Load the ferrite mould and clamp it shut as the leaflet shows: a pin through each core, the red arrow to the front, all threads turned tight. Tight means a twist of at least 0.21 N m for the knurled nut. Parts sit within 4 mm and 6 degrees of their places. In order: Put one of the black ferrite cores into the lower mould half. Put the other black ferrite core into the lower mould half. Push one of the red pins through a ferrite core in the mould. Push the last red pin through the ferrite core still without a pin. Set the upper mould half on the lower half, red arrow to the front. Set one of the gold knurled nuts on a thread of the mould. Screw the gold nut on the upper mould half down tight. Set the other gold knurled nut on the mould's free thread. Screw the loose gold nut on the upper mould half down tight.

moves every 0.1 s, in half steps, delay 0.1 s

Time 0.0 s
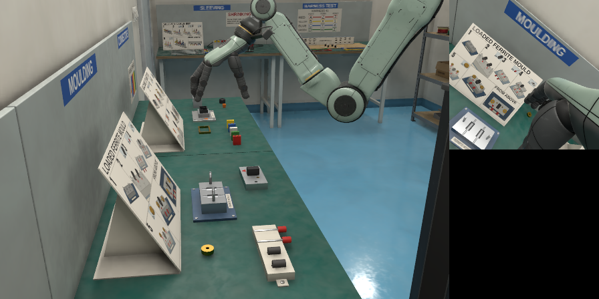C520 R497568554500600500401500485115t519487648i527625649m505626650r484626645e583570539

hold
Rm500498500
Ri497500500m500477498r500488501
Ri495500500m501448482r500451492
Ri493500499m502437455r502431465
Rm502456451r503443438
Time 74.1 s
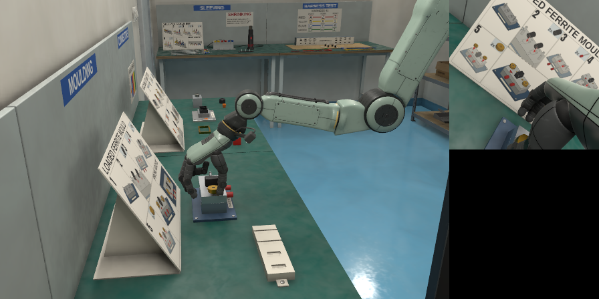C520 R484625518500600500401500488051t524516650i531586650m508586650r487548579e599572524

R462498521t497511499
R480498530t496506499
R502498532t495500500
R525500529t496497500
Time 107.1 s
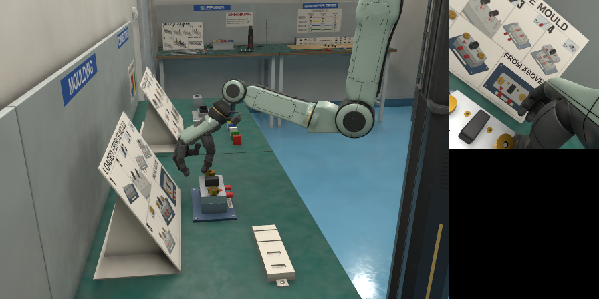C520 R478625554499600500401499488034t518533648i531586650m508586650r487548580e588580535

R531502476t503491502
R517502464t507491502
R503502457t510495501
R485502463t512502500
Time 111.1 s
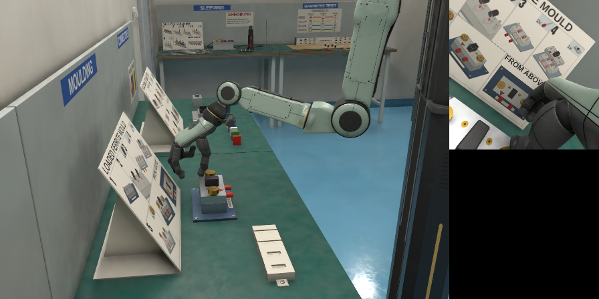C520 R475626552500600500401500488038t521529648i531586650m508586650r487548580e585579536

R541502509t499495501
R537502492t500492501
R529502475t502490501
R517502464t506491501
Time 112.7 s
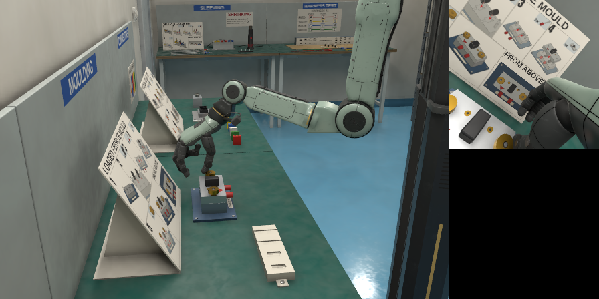C520 R478625554499600500401499488034t518533647i531586650m508586650r487548580e588580535

R519502495t503491502
Rt505491502
Rt506494501
Rt507496501
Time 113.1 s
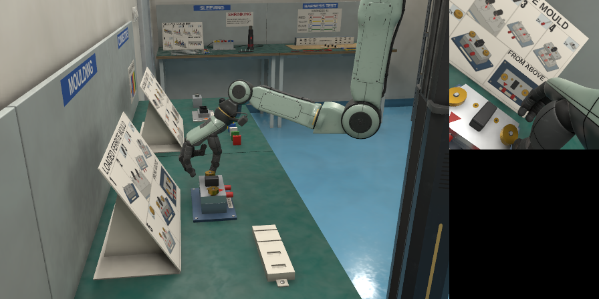C520 R482626554500600500401500488042t516525649i531586650m508586650r487548580e592580534

hold
R501502491t507500500
R507502481t506502500
R511500470t507504500
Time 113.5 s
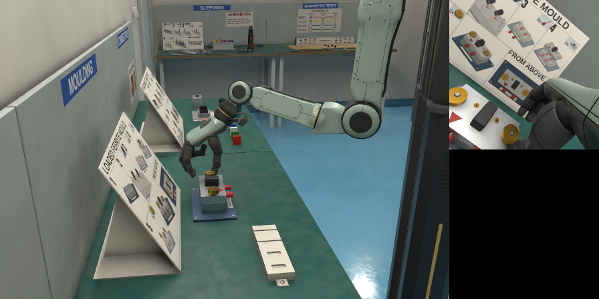C520 R482626553500600500401500488046t517521649i531586650m508586650r487548580e592580534

R503500460t508506500
R489500461t508509499
R471500471t505512499
R459500487t501512499
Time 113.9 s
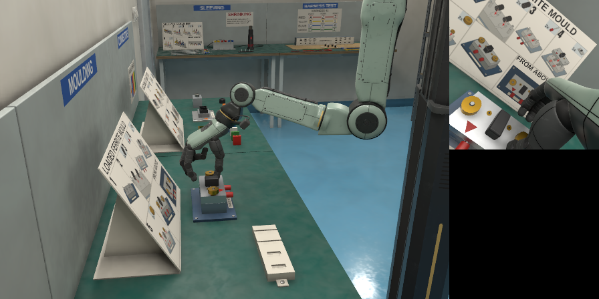C520 R483626546500600500401500488046t525521649i531586650m508586650r487548580e595580533

R454500503t498509499
R457500516t496506499
R476500528t496499500
R496500533t496496500
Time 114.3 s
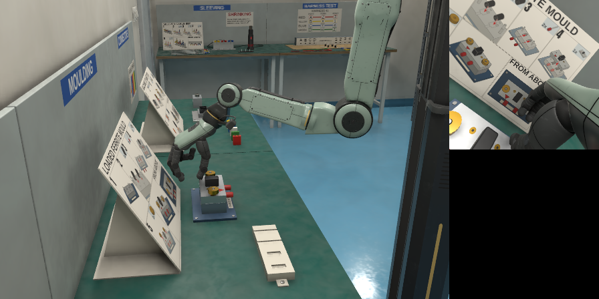C520 R473626548500600500401500488035t523532648i531586650m508586650r487548580e586580535

R519498535
R536500526t498496501
R541500513
R540502496
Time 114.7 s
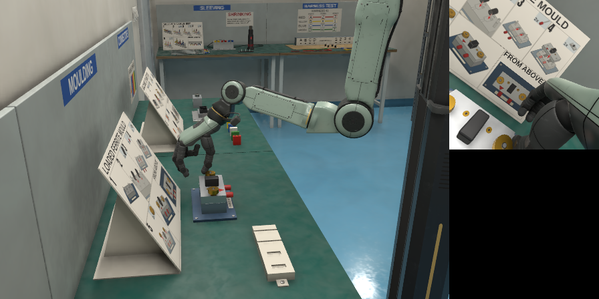C520 R478626554500600500401500488036t519531648i531586650m508586650r487548580e587580535

R531502479t502495501
R521502466t504495501
R508502456t508495501
R493502454t513498501
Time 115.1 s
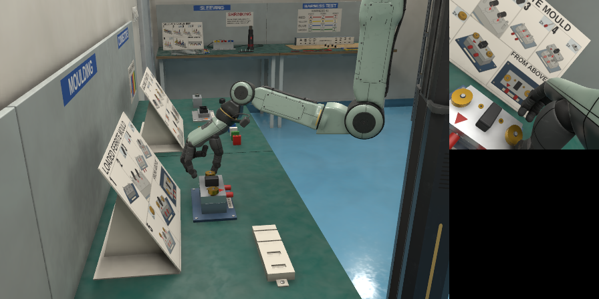C520 R483626551500600501401500488042t508525648i531586650m508586650r487548580e594580533

R478500459t517501501
R464500467t521508501
R449498488t524519500
R444496508t518528499
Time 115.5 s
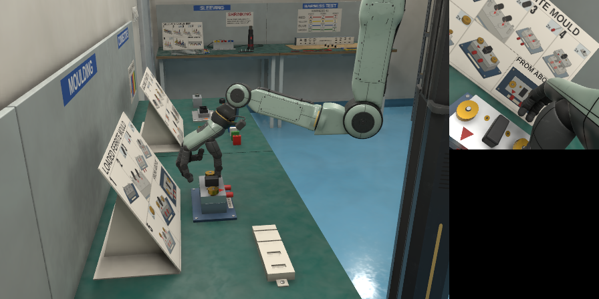C520 R480626545501600500401501488062t520505649i531586650m508586650r487548580e592580534

R461500533t505525497
R491502541t495505500
R521498538t493496501
R540498527t490494501
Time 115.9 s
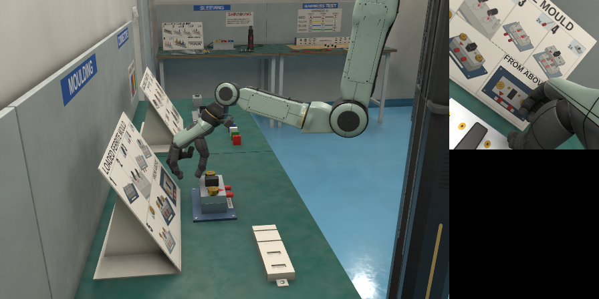C520 R473626552500600500401500488035t527532648i531586650m508586650r487548580e584579536

R543498510
R539502493t496494501
R531504479t500492502
R523502465t503492502
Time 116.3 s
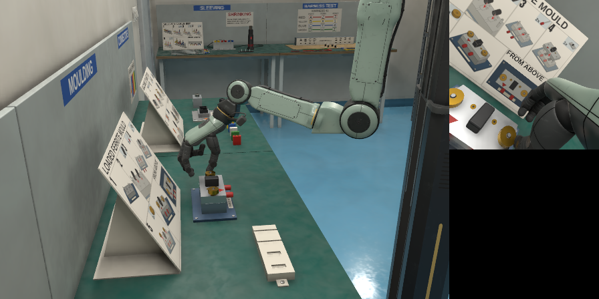C520 R482626554500600500401500488036t515531648i531586650m508586650r487548580e591580534

R508502456t507492502
R496502453t513494502
R477500460t517502501
R458500477t515510500
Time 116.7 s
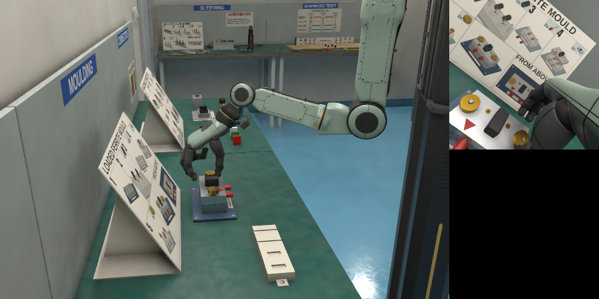C520 R483626546500600500401500488053t515514650i531586650m508586650r487548580e595580533

R448500501t508513499
R451500519t502512499
R471500532t498507499
R497500536t495503499
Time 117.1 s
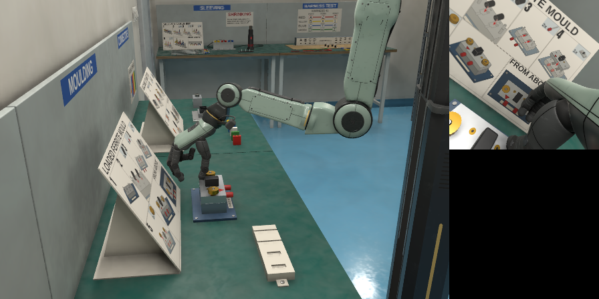C520 R473626548500600500401500488040t527527649i531586650m508586650r487548580e586580535

R521498534t494501500
R537500527t496498500
R541500513t497498500
R540502496t499495501
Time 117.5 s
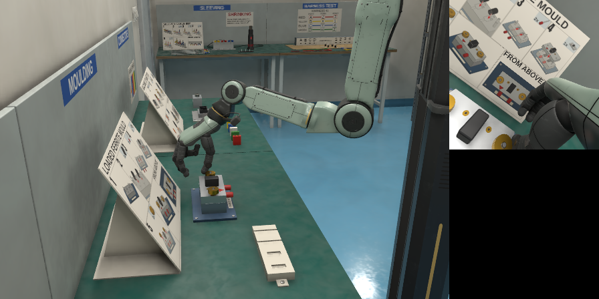C520 R478626554500600500401500489036t520531648i531586650m508586650r487548580e587580535

R531502476t501493501
R520502463t503493501
R508502456t508493502
R497500454t513493502
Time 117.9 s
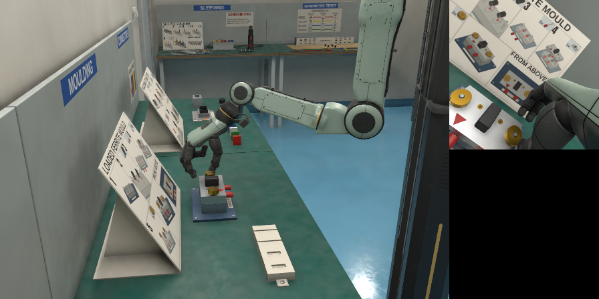C520 R483626551499600501401500488041t506526647i531586650m508586650r487548580e594580533

R477498460t517501502
R460498473t519510501
R447498498t512516499
R449500518t504514498
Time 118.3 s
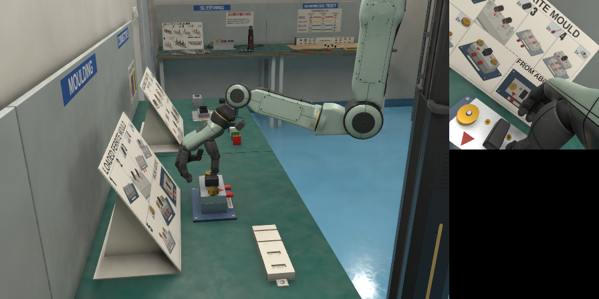C520 R478626544500600500401500488047t525520650i531586650m508586650r487548580e592580534

R470500534t498507499
R496498537t494501500
R521498534t493498501
R537500524t495498500
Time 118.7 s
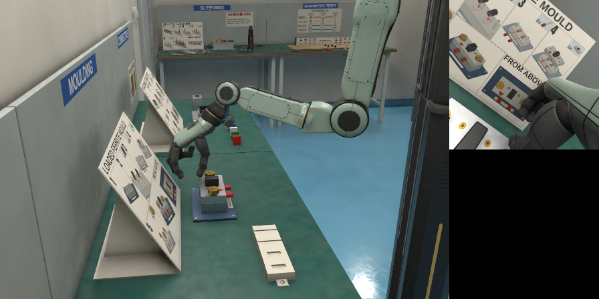C520 R474626552500600500401500488038t523529648i531586650m508586650r487548580e584579536

R539500512t498498500
R540502496t499496500
R534502479t501493501
R526502469501498498500
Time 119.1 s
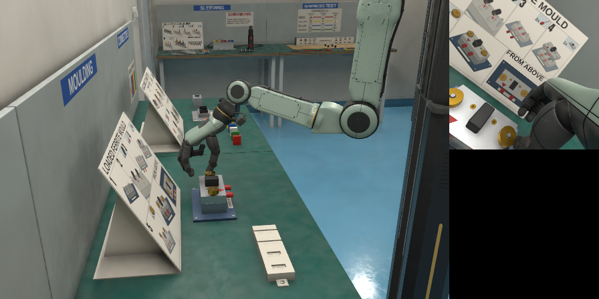C520 R482626554500600500401500488036t515531648i531586650m508586650r487548580e591580534

R517502475501492498500t508493502
R517502484498486499500t513493502
R514498492497478501500t512499501
R514500499500474500500t507502500
